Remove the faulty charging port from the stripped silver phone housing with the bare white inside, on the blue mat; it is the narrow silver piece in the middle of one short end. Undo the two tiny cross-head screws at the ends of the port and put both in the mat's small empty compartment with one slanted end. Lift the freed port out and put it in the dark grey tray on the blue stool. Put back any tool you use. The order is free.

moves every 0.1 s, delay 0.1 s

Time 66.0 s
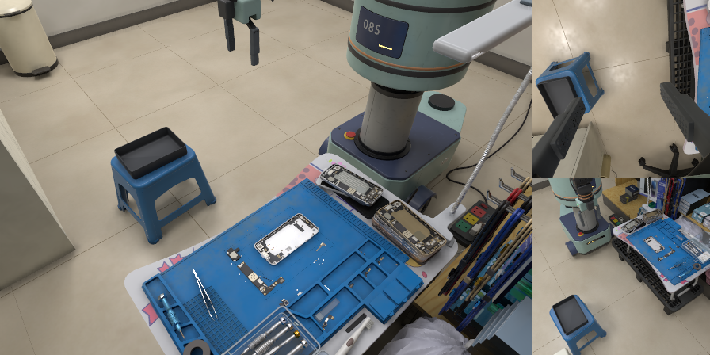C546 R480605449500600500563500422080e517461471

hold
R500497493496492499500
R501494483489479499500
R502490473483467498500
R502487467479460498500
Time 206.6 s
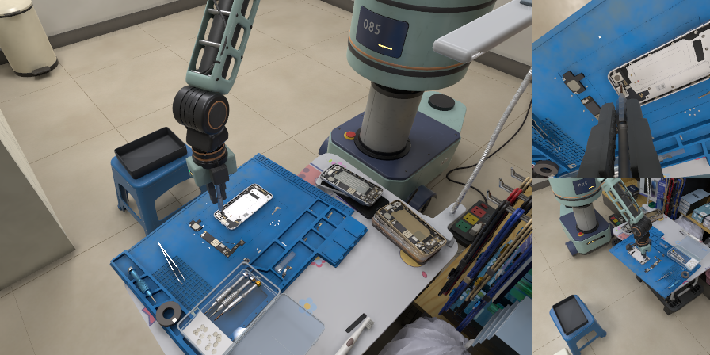C546 R467658380505600492583501556010e503534443

R499502500500459499500
R499502500500457499500
R499502500500456500500
R500502500500456500500
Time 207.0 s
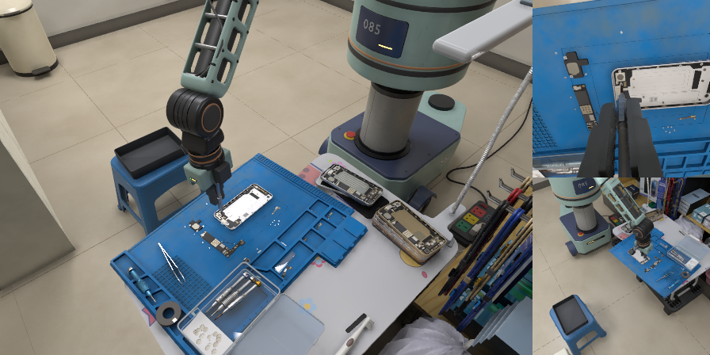C546 R467658380509600495546500589010e503539444

R500502500500456500500
R500502500500456500500
R500502500500456500500
R500502500500456500500
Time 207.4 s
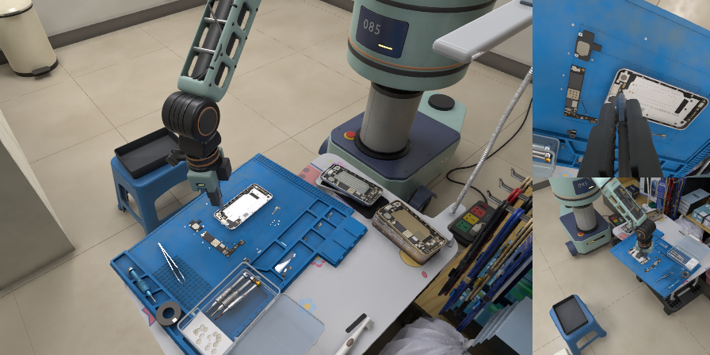C546 R467658380510600499507500600010e504542443

R501502500501456500500
R501502500501456500500
R501502500500456500500
R501502500500455500500
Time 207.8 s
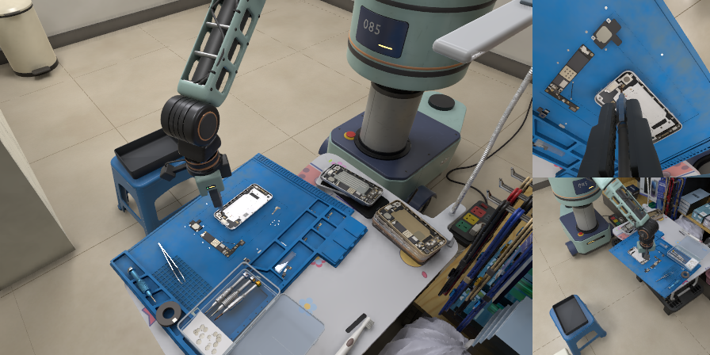C546 R467658379509600504462500593010e506545442

R501502500500457500500
R501499500501468500500
R501497500
R500496500
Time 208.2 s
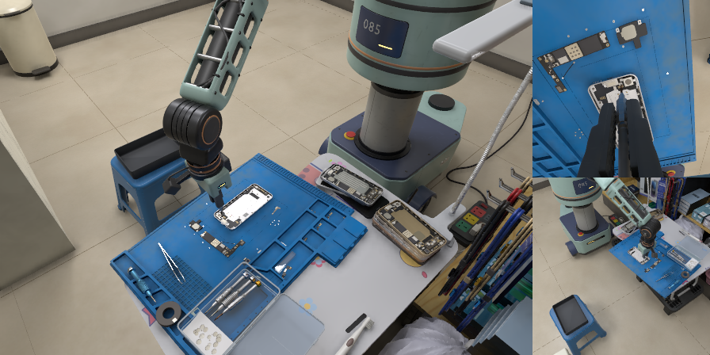C546 R467657379507600507431500573010e506546441

R500496500500501500500
R499497500500522500500
R499498501499546500500
R499499502500565500500e493493510
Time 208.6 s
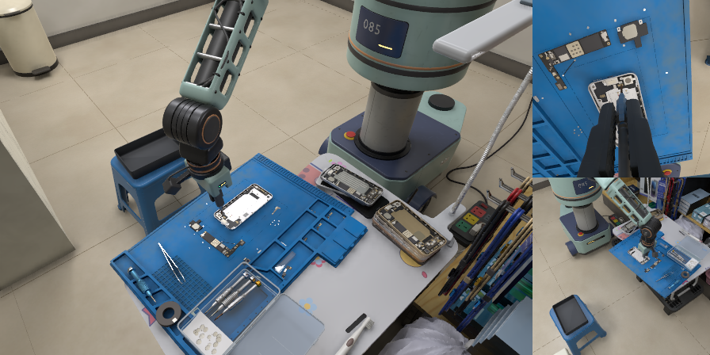C546 R467657379508600506443500582010e506545441

R499499503500575500500
R501500503500578500500
R501499503500580500500
R501499502500580500500
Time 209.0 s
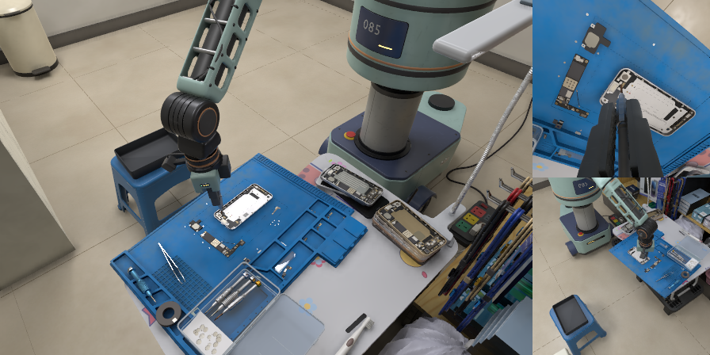C546 R467657380509600498518500598010e504540444

R501499502500580500500
R502499502500580500500
R502499502500580500500
R502499502500581500500
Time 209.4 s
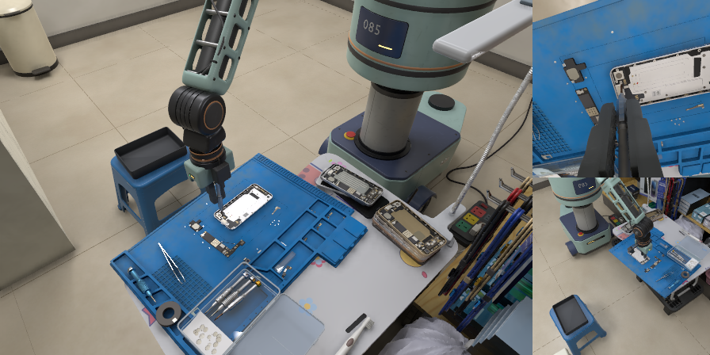C546 R468657380504600491590500543010e504533442

R502499501500581500500
R502499500500581500500
R502499500500580500500
R501499499500580501500
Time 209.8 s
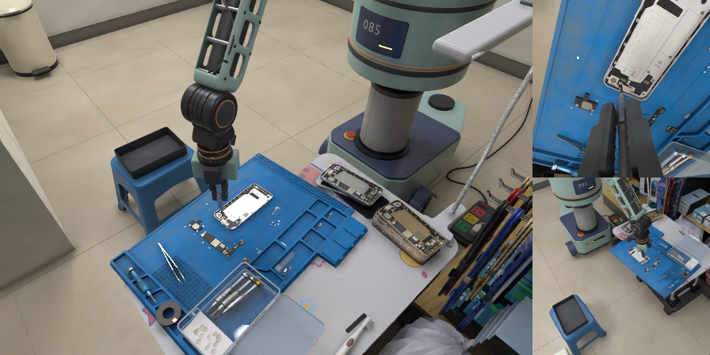C546 R468657380497600491592500462010e509526435

R501499499500580501500
R501499498500581501500
R500498498500581501500
R500499497500581501500
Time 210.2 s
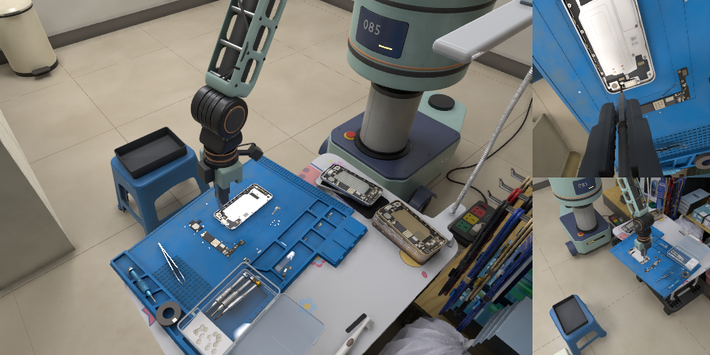C546 R468657380491600496542500409010e518524424

R500499497500580501500
R500499497499580501500
R500499497499580501500
R499499498499580501500
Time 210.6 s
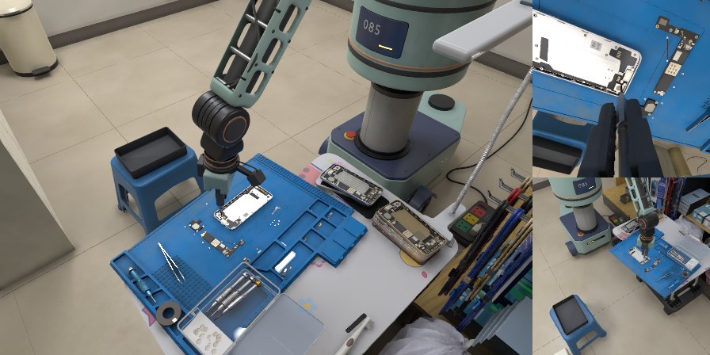C546 R468657379491600504461500408010e526529417

R499499498500576500500
R500500498500557500500
hold
R500501499500511500500
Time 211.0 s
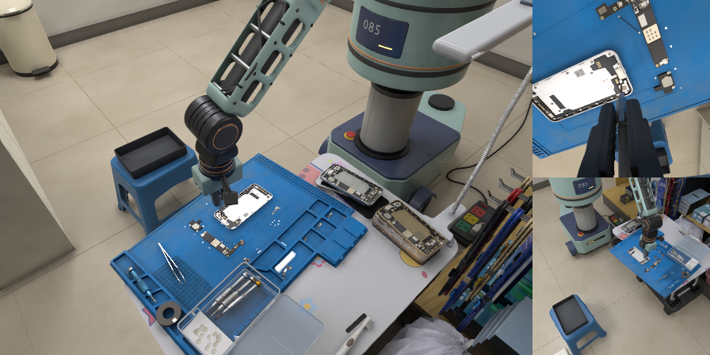C546 R468657379495600509412500452010e530535414

R500501501500496500500
R500502501500488500500
R500502501500485500500
R501502500500484500500
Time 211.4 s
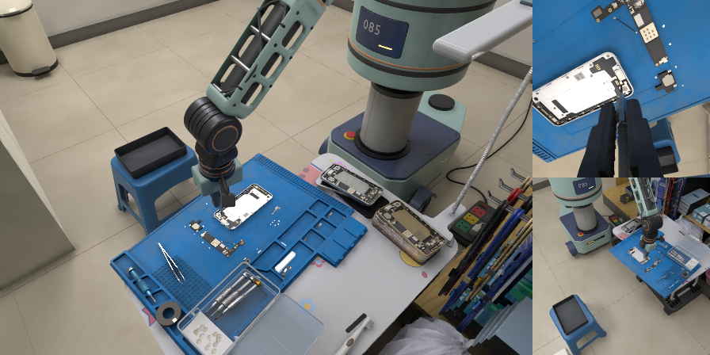C546 R468657379494599508417500445010e529535414

R501502501500484500500
R501502501500484500500
R501502501500486500500
R501502501500490500500
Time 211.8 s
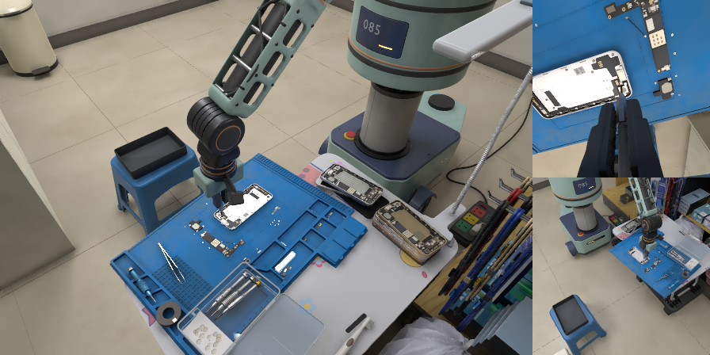C546 R468658379493599507426500433010e529534415

hold
hold
hold
hold
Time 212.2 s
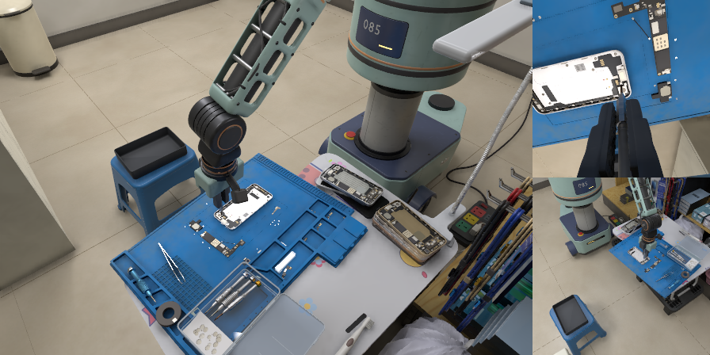C546 R468658379493599507429500430010e529533415

R501502501500486500500
R501502501500472500500
R501502501500461499500
R501502502500455499500
R501502502500454499500
